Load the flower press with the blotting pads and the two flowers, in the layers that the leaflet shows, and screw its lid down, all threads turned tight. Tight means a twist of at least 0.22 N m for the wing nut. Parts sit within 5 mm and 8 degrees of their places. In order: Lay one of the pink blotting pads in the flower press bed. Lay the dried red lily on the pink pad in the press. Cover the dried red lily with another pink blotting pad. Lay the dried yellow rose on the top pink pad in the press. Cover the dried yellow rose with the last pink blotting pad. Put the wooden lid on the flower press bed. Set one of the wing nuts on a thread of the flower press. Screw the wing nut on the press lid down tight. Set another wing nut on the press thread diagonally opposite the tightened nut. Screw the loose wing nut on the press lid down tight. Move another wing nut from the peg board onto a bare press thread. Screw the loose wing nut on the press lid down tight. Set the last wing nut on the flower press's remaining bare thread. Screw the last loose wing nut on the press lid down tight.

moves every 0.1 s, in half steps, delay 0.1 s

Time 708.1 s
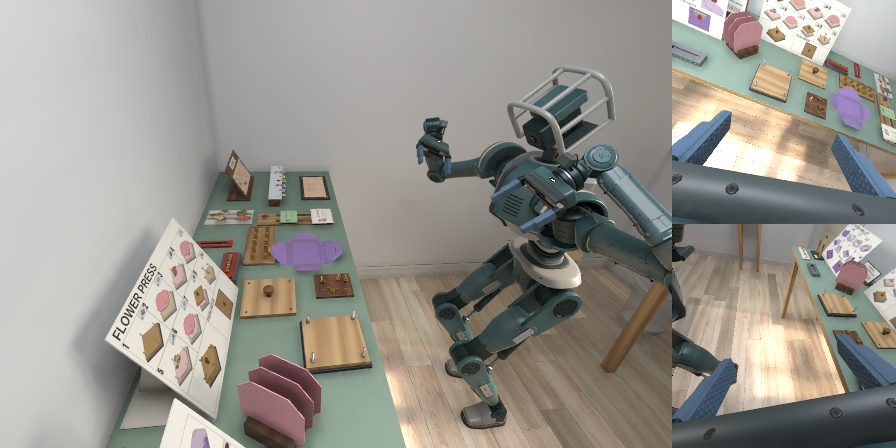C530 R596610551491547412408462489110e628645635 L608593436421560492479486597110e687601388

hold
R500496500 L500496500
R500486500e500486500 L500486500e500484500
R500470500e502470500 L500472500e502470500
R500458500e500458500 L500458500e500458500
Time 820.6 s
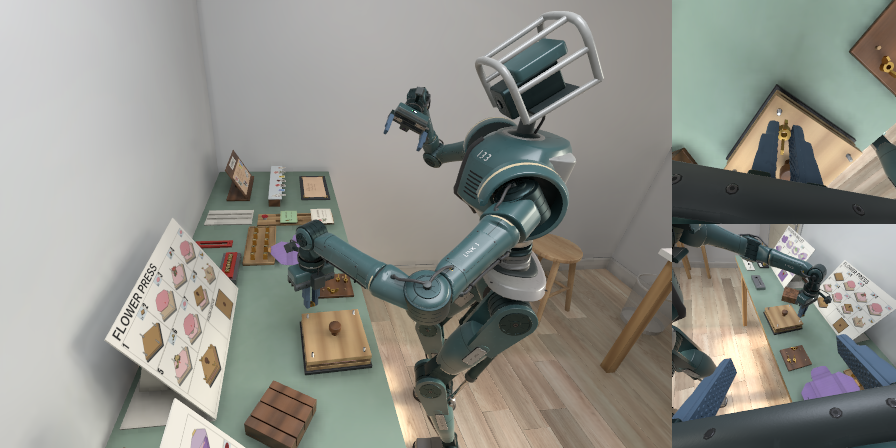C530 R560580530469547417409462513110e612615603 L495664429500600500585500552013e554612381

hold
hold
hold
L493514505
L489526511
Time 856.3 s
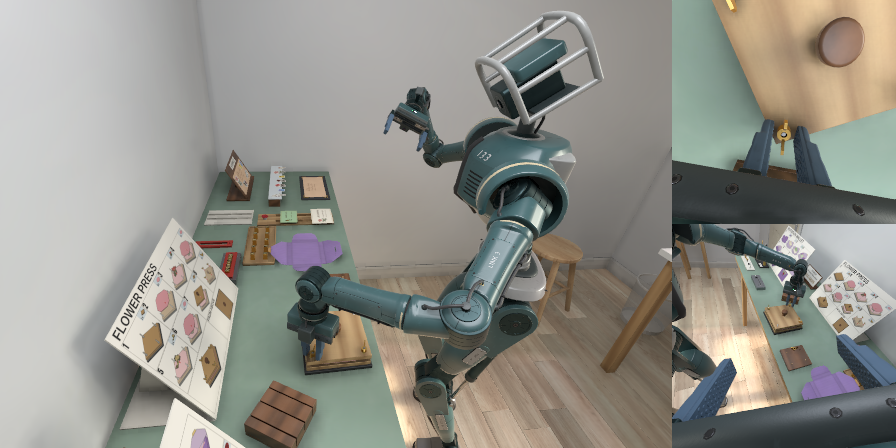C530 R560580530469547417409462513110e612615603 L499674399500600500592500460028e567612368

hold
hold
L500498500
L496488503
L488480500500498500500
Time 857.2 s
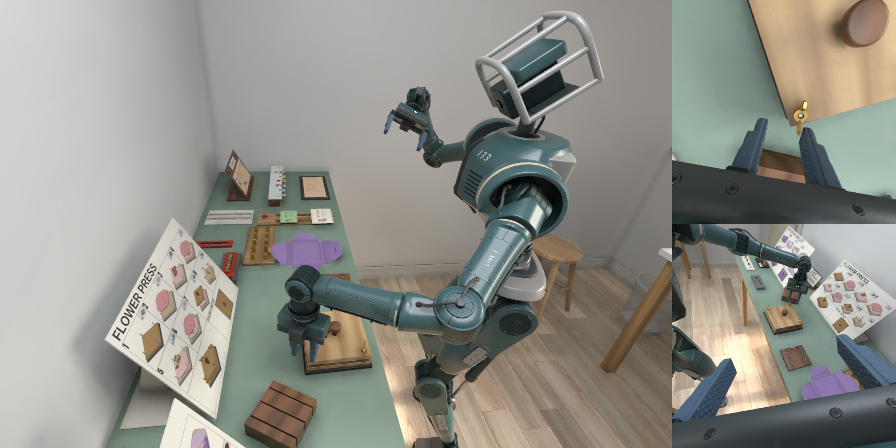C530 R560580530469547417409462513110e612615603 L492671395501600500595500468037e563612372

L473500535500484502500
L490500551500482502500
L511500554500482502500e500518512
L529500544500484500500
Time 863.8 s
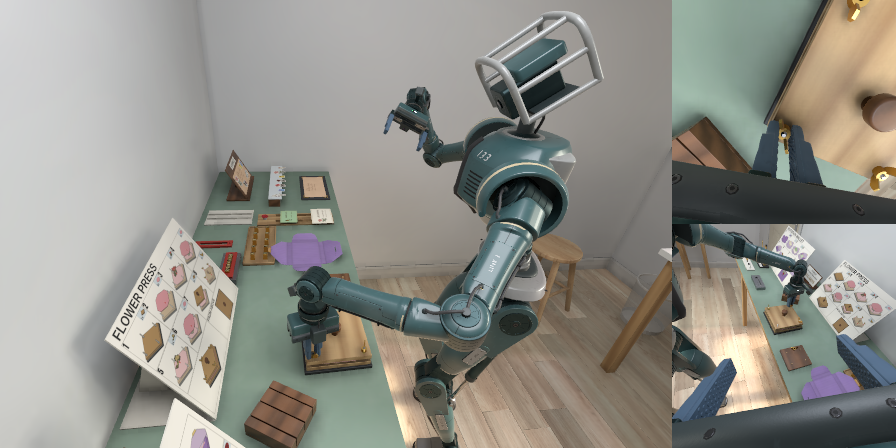C530 R560580530469547417409462513110e612615603 L498674399500600500597500524012e568614369

L500498500500558498500
L498498500500540500500
L498498500500524500500
L498498500500512500500
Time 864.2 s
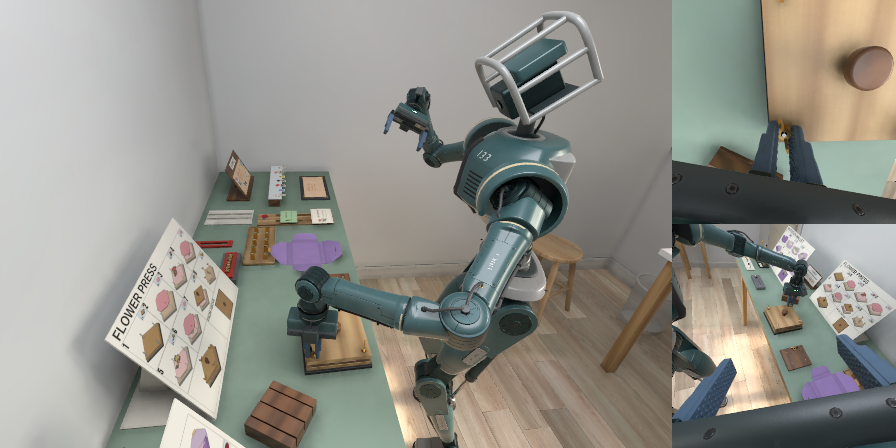C530 R560580530469547417409462513110e612615603 L499674399500600500599500488013e567613369

hold
hold
L498498500500504502510
L498498500500502502509
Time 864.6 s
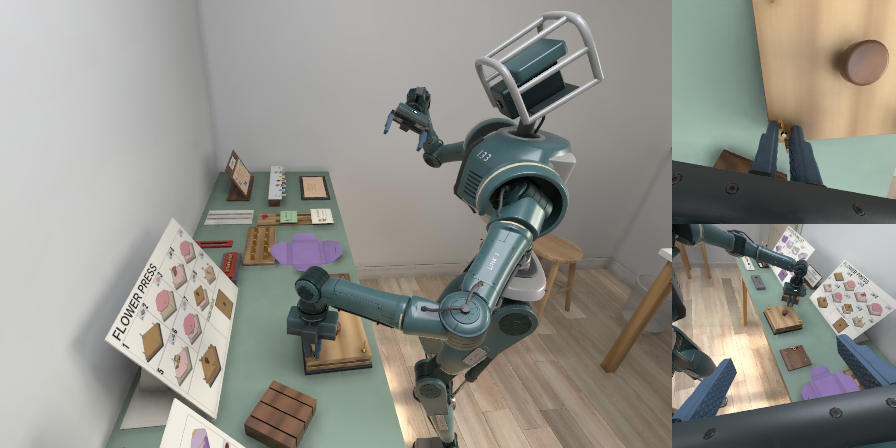C530 R560580530469547417409462513110e612615603 L498674399501600500599499485013e567613369

hold
L502502500
L502488502
L504462502500498498500
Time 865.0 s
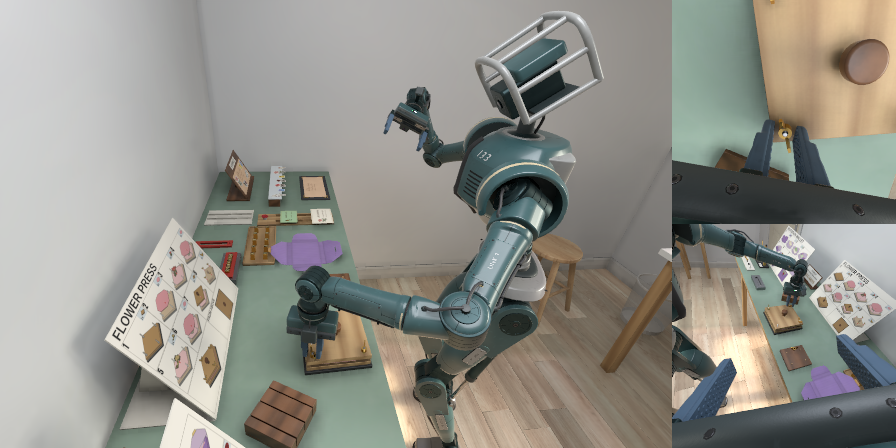C530 R560580530469547417409462513110e612615603 L498674399500600500599500485022e568613369

L511452507504488499500
L520462517508474499500
L528476522508466497500e515500490
L527480528508464497500
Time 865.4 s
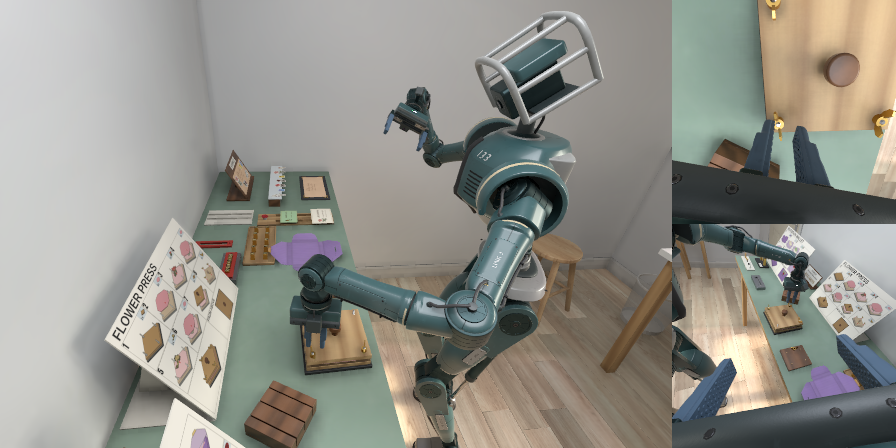C530 R560580530469547417409462513110e612615603 L502665401501600504600499498022e570611366

L524484531508462497500
L522486535507462495500
L519492539507464495500
L515496544507464495500
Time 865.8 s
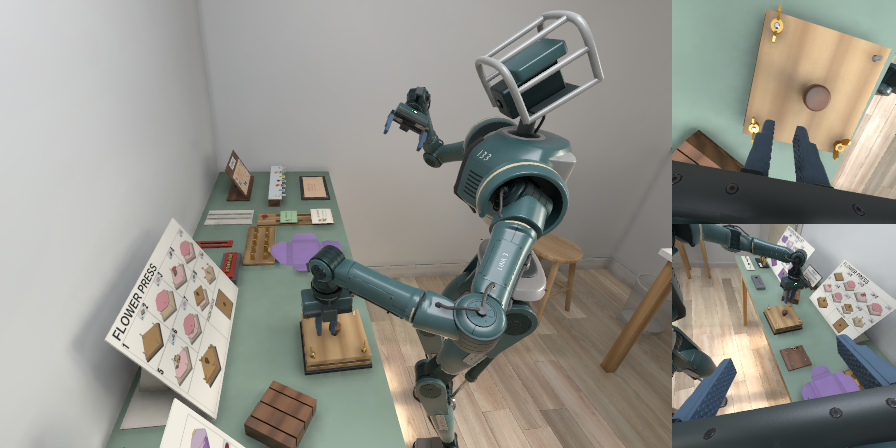C530 R560580530469547417409462513110e612615603 L507662408502600510596496526022e571611365

L512498548505462495500
L510500550502462496500
L509502554502464496500
L507506555501462494500
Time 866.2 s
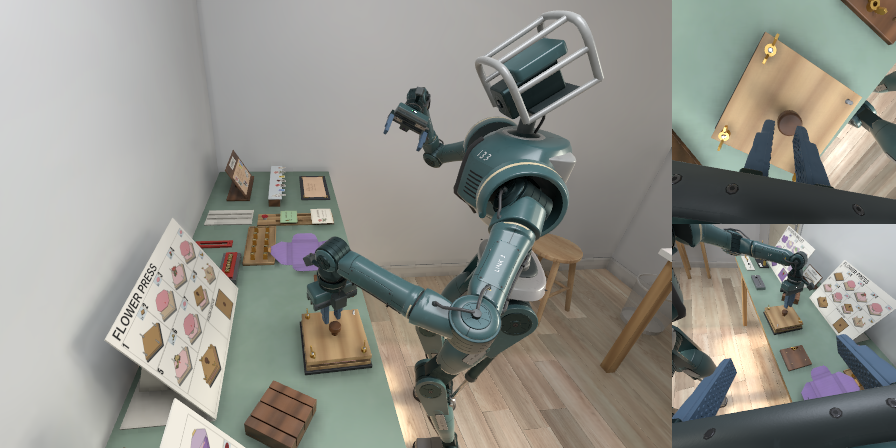C530 R560580530469547417409462513110e612615603 L510662419502599514585491552022e570615369

L505510559501462494500
L504512563500462496500
L504514565497462496500
L502514567497464496500
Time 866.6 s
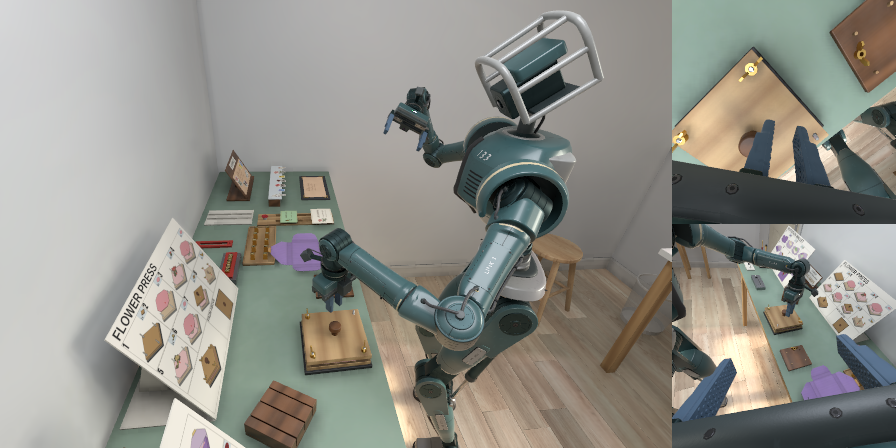C530 R560580530469547417409462513110e612615603 L511664432502599514566488574022e565621376

L499516568497464496500
L502520567494462497500
L503520569492462499500
L503520569490464499500
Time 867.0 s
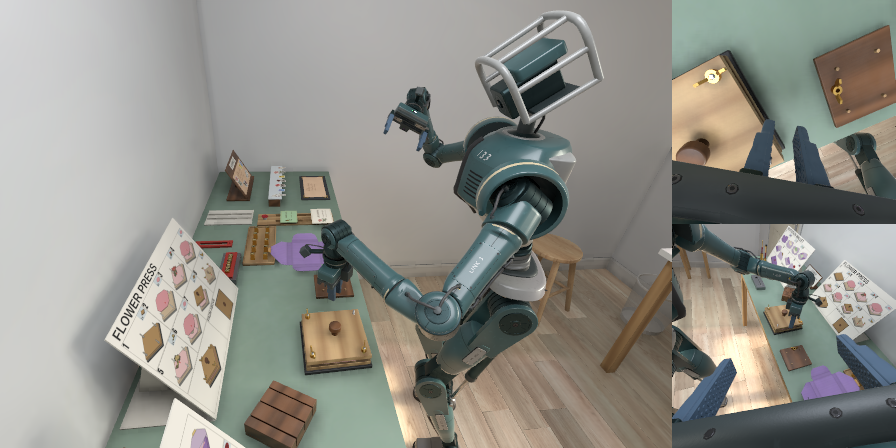C530 R560580530469547417409462513110e612615603 L512667447501599511542490590022e560628388

L504520567490466499500
L504518561490466501500
L506516549490472501500e480504544
L503512537492480501500e480494530
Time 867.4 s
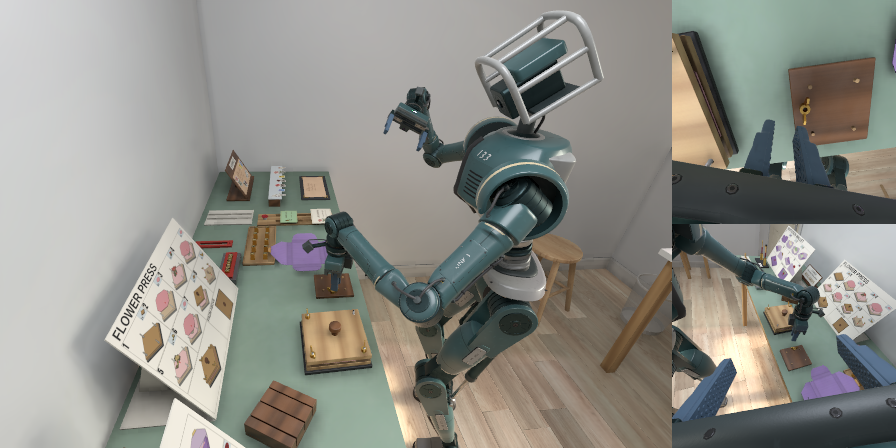C530 R560580530469547417409462513110e612615603 L513672462500600503517497598022e556631401

L501506522496488501500e488494517
Le495496505
hold
L500500500500500500500
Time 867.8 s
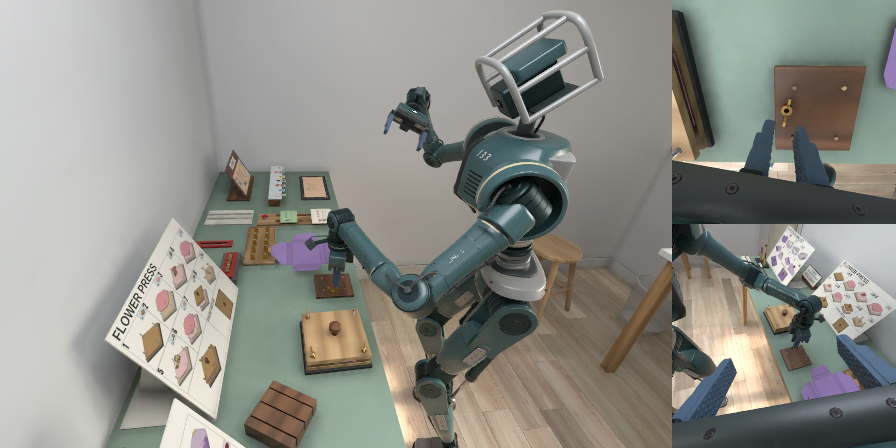C530 R560580530469547417409462513110e612615603 L513673465499600500509500600022e554630403

hold
L496512501
L486532502500498500500
L484546502
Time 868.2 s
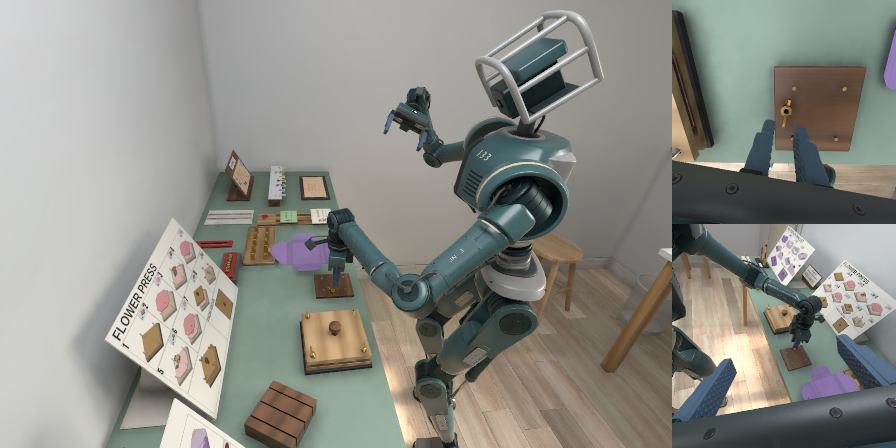C530 R560580530469547417409462513110e612615603 L512675466499600500509500600022e554631404

L492544501
L498532500
L500514500
hold
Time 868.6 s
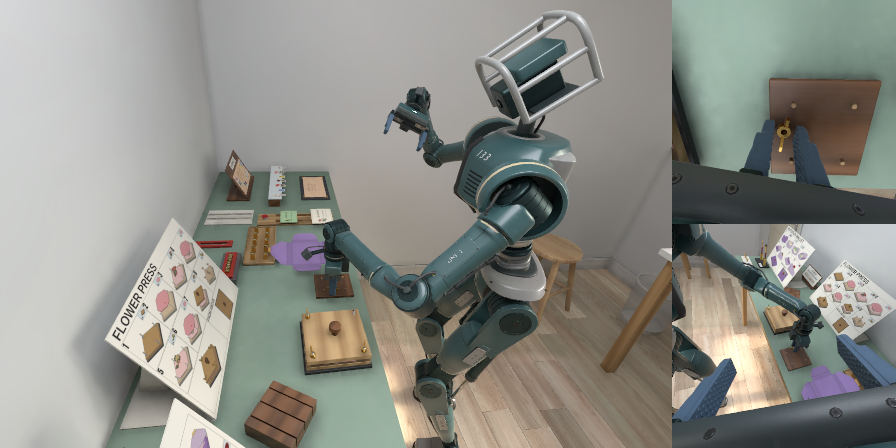C530 R560580530469547417409462513110e612615603 L510683466500600500508500600022e555632405

hold
L500500500500500500478
hold
hold
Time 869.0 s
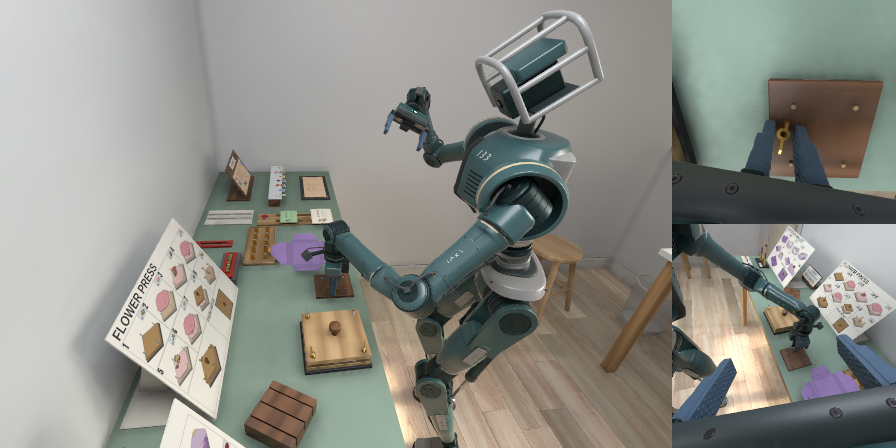C530 R560580530469547417409462513110e612615603 L510683466500600500508500600014e555632405

hold
hold
hold
L500472500
L503446494
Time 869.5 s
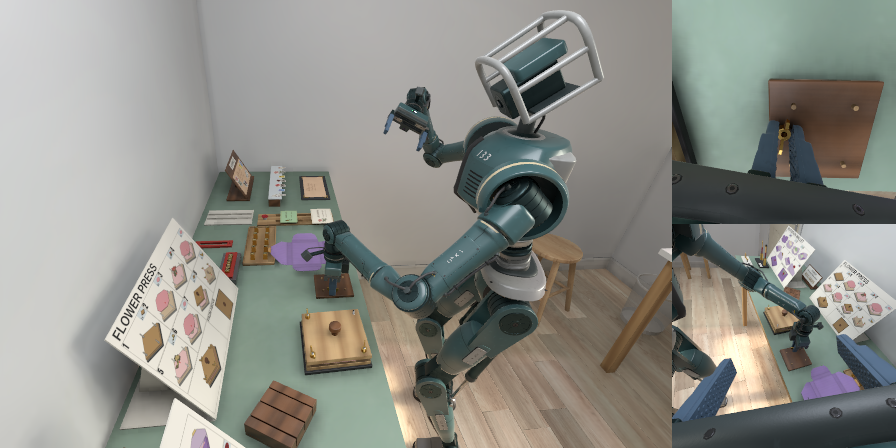C530 R560580530469547417409462513110e612615603 L511682466500600500508500600013e555632405

L516444466500504498500
L535452434500508498500
L543458415500512498500
L545462411500514498500
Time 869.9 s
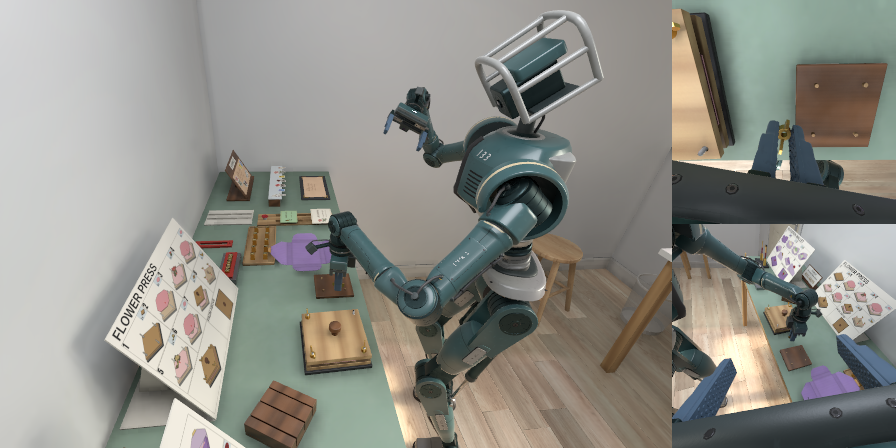C530 R560580530469547417409462513110e612615603 L517669453500600500514500599013e558627391

L545466413500512498500
L542472421500510498500
L529488443500508500500
L516504468498506500500
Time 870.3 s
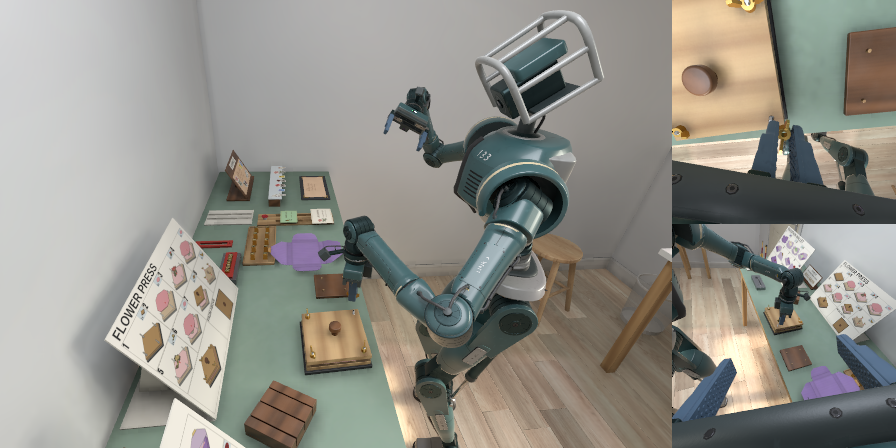C530 R560580530469547417409462513110e612615603 L525664437500600501522499598013e567620375

L508508485
hold
hold
hold
L496514501
